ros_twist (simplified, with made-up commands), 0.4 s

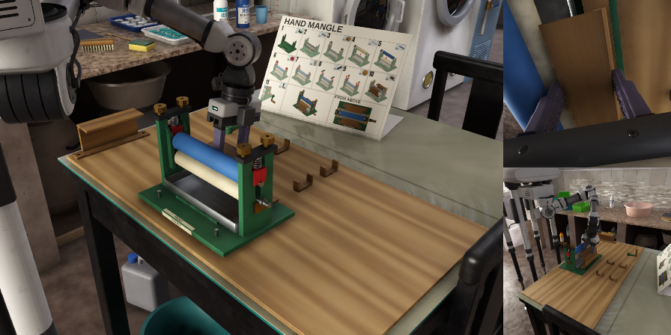R 609 -7 116, -18 0 -98, 98 1 -18, 56. Base. Camera 5 -724 609, 59 64 -49, 73 -68 0

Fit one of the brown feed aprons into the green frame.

twist: {linear: {x: 0.000, y: -0.001, z: -0.021}, angular: {x: 0.00, y: 0.00, z: 0.00}}
gripper: {position: 0.047}
cmd_vel: {linear: {x: 0.000, y: 0.000}, angular: {z: 0.000}}
